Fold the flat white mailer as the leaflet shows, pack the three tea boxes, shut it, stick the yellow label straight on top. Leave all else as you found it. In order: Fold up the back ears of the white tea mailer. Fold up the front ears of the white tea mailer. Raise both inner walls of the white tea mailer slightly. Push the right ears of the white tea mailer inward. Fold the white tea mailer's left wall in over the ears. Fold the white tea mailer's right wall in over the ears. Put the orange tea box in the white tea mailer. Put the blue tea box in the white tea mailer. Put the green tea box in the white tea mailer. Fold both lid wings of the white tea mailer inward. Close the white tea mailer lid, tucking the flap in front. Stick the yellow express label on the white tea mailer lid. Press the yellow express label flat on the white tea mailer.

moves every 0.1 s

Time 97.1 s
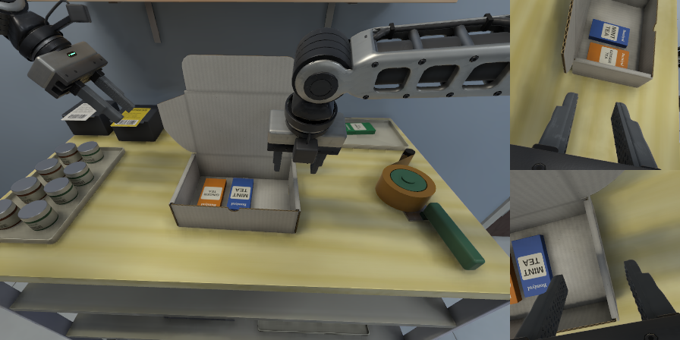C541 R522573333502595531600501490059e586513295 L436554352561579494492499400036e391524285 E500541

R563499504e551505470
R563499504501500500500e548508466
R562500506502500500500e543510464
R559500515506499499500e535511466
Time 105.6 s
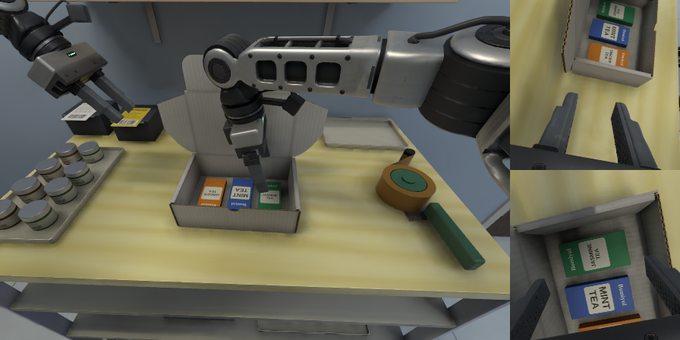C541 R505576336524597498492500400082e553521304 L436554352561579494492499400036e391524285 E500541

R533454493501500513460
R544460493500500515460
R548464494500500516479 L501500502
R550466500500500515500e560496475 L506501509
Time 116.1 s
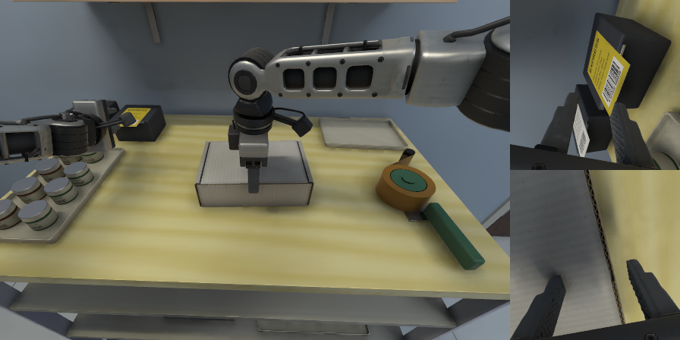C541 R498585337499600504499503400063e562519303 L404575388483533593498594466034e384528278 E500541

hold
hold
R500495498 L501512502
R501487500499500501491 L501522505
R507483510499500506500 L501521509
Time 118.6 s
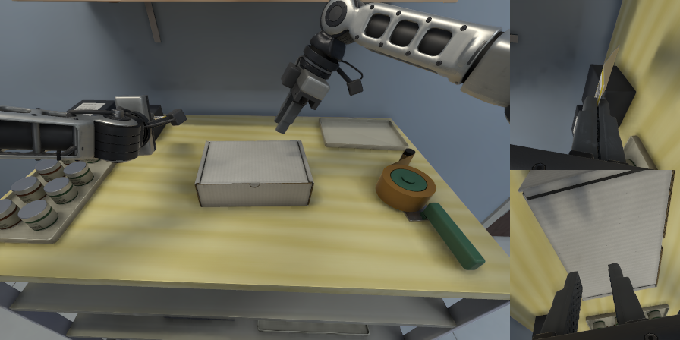C541 R512566359457590500500500400028e577523300 L439566371481533592499594466000e392520285 E500541

L553498467e529497523
L553498467500499500500e535500525
L553498468e539500525
L555500472e547502525
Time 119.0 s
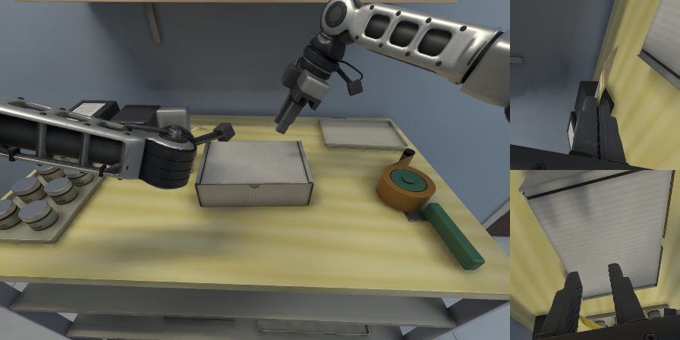C541 R512566359457590500500500400028e577523300 L462565356480534592500594466000e407519296 E500541

L557502477500499500500e553504524
L559505484e560509521
L559506490e559513516
L551506493500499500500e553511509
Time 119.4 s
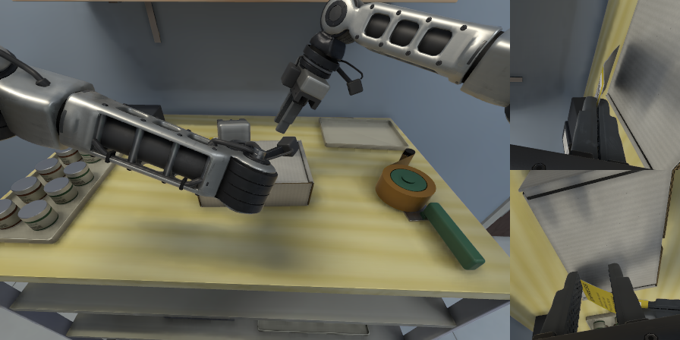C542 R512566359457590500500500400028e577523300 L487567348479534592500594466000e432523305 E500541

L539506495
L522508497
L507512499
L500515498
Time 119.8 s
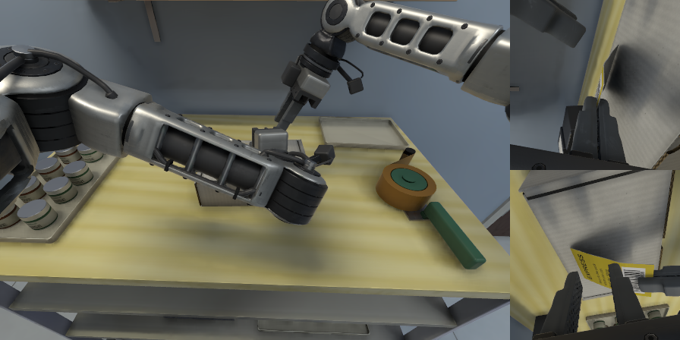C541 R512565359457590500500500400028e577523300 L498570347478534592500594466000e444526306 E500541

L499515495
L500515494
L500515495
L500514496
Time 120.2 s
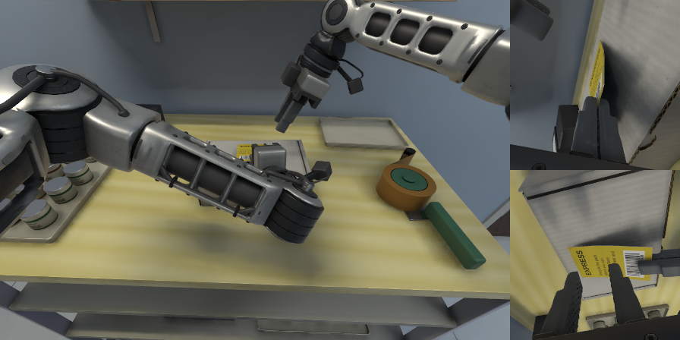C541 R512565359457590500500500400028e577523300 L498577344478534592500594466000e445530306 E500541

L500512498
L500507499
hold
L500500500
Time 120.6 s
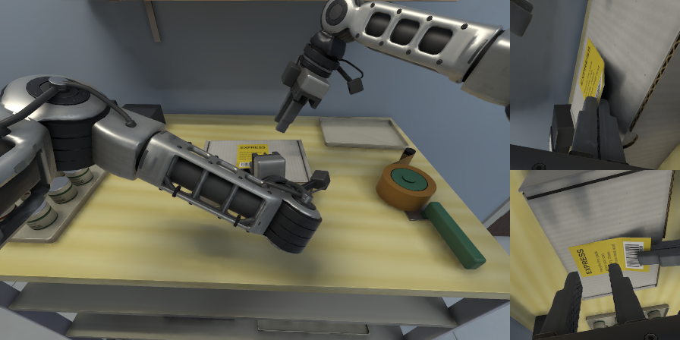C541 R512565359457590500500500400028e577523300 L498580344478533592500594466000e445533306 E500541

hold
R498502500500500499500
R489509500501500493500
R479518500501500486500e469492507
R471525500501500484500
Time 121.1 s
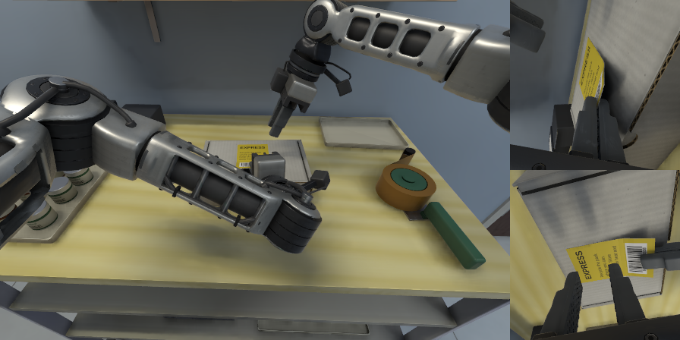C542 R507570359467594500501501400028e570522302 L498580344478534592500594466000e445533306 E500541

R471529501501501483500
R479530500501501483500
R489524500502500484500
R497518500502500490500
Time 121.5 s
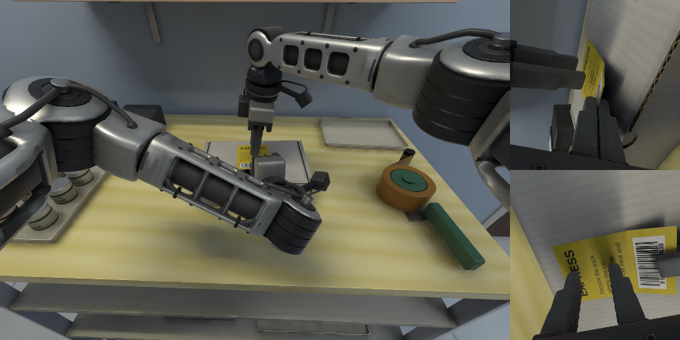C541 R498582359491600502500502400028e551524304 L498581344478534592500594466000e446533306 E500541

R500513500
R501508500500500500500
L500498500501500500510
L500497500501500500509
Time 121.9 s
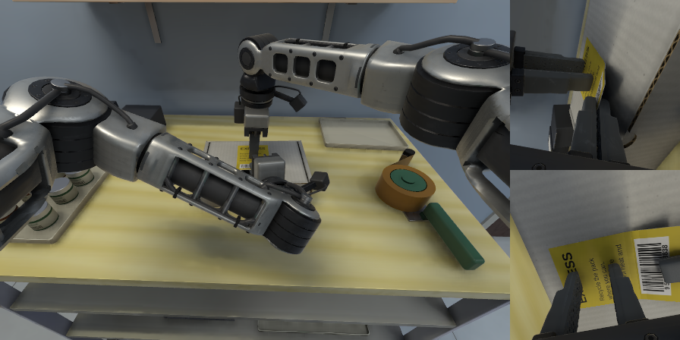C541 R498584359495600502500502400028e550525305 L498581344478534592500594466010e445533306 E500541

L500498498
L502497493
R501504501 L503494486
R501498501 L502490479
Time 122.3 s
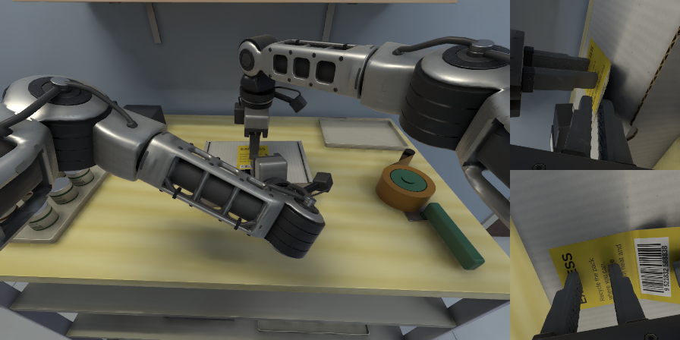C541 R498584359495600503500503400028e550525305 L499579341479533592500594466008e446533306 E500541

R501492499 L497486476499501500500e503486499
R500487491 L480485484496504501500e480471499
R500487482 L462486496492507502500e454468495
R500494478e519488498 L452489504490509502500e433471489
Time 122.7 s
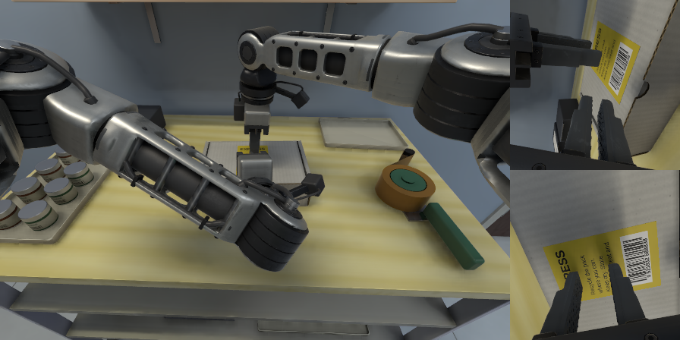C541 R498580355494600503501503400028e554522304 L490573335483539591497592460008e437523305 E500541

R500502478 L451491507489511502517e425475479
R500508486 L452491507488512503500
R500512495 L453491507487512503529
R500513499 L452492507488511503500
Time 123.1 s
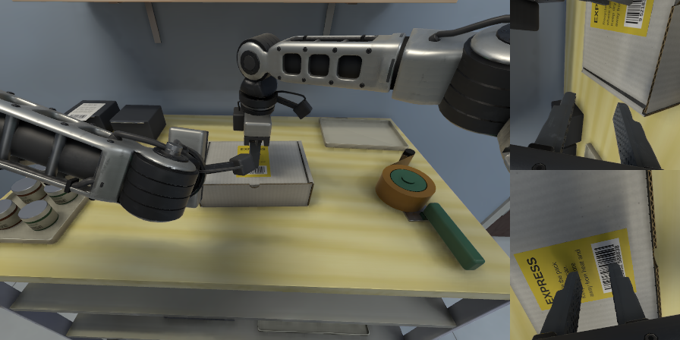C541 R498583349494600503500503400028e559521304 L470569338497554584485583446043e404513292 E500541

R500510500 L453492506488511502517
R500506500 L461493505488512502500
R500502500 L472494505489511502500
R500495500 L485497503493507501500e489497481
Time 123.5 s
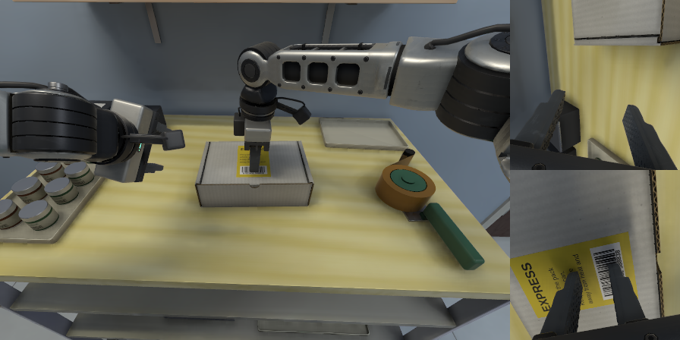C541 R498585349494600503500503400028e559522304 L453566340509568573472572436060e383513272 E500541

R501485500500500501500
R506475500502500505500
R513473499503501508504
R526478498503501510500e544491490
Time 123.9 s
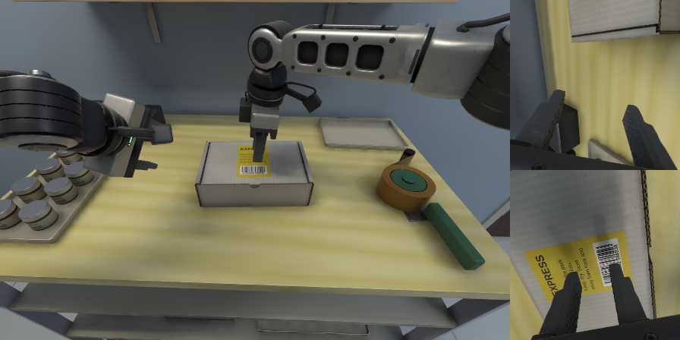C541 R501576349488599505500505400032e565518303 L451565340510569571471571436060e382512270 E500541

R538484498503501510510e552496486
R544488498503501510500e555501481
R545490498504501510509e552503478
R545490497504501510500
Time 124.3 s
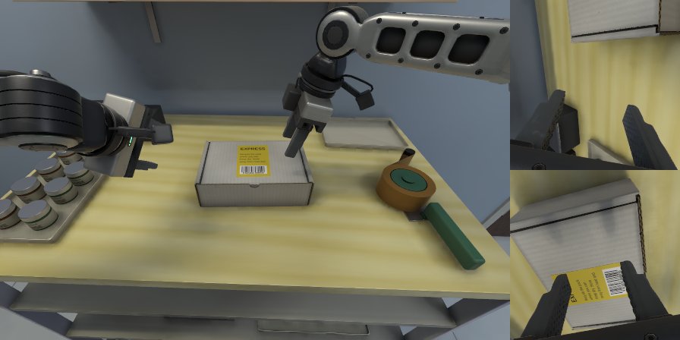C542 R519570348473596511497511401051e589518294 L451565340510569571471571436060e382512270 E500541

R543490497503501510509
R536493498503501510500 L500500500
R527495499503501509500
R514497499502500506500
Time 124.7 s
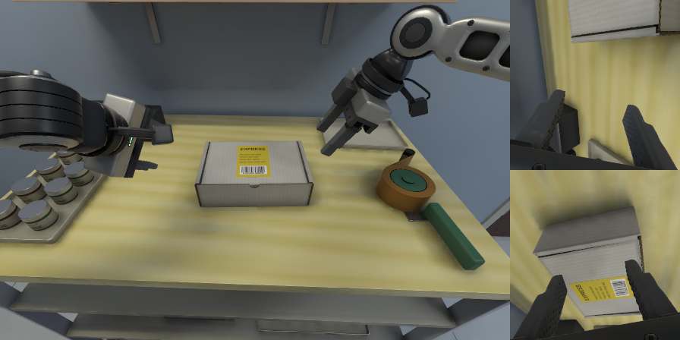C541 R534566347459590517493516401060e605522283 L451565340510569571471571436060e382512271 E500541

R504499500
hold
hold
R500500500
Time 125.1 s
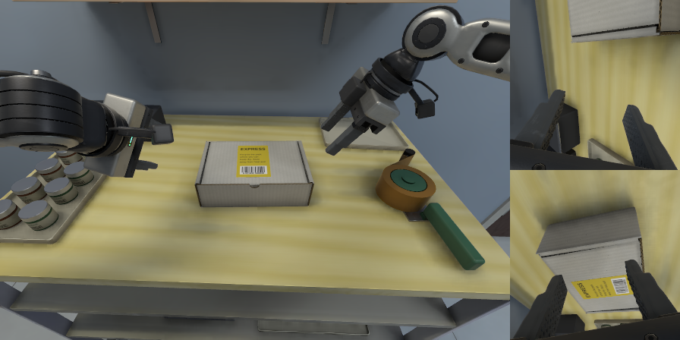C541 R536566346457589517493516401060e606523282 L451565340510569571471571436060e382512271 E500541

hold
hold
hold
hold
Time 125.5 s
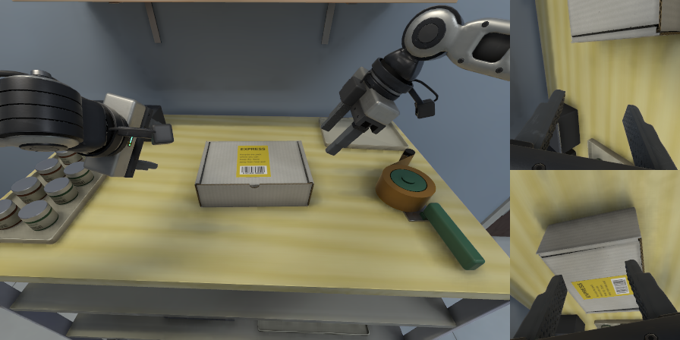C541 R536566346458589517493516401060e606523282 L451565340510569571471571436060e382512271 E500541

hold
hold
hold
hold
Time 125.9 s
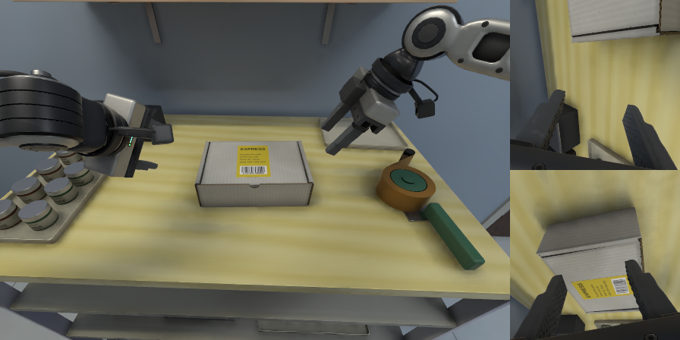C541 R536566346458589517493516401060e606523282 L451565340510569571471571436060e382512271 E500541

done
